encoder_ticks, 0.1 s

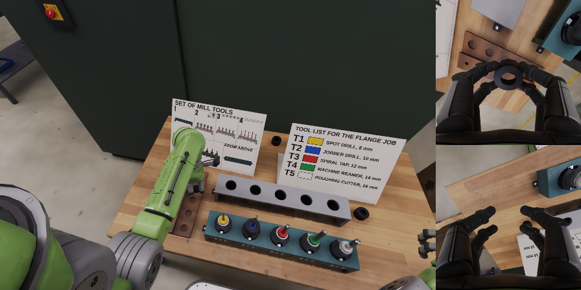R joints 52 -9 76 44 125 142 -1, 354 -544 241, 0 0 -100, 28 96 0, 40, tips 19 -28 147, 18 28 147, -18 28 146, -18 -28 146. L joints -3 -35 89 43 41 -120 68, 451 176 170, 0 1 -100, -92 -40 0, 30, tips 19 23 145, 18 -23 146, -18 -22 145, -18 22 146. Torso joints 839. Base. Camera 107 14 879, 60 13 -79, 21 -98 0
2637,1942,2907,2543,3467,3663,2041,40,19,-28,147,18,28,147,-18,28,146,-18,-28,146,2008,1653,3061,2539,2511,678,2824,30,19,23,145,18,-23,146,-18,-22,145,-18,22,146,839,0,0,2048

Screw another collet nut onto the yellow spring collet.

2638,1941,2908,2543,3467,3663,2041,40,19,-29,146,18,28,147,-18,29,146,-18,-28,146,1926,1564,3156,2563,2545,627,3040,15,18,3,138,18,8,132,-18,7,133,-18,-9,131,839,0,0,2048
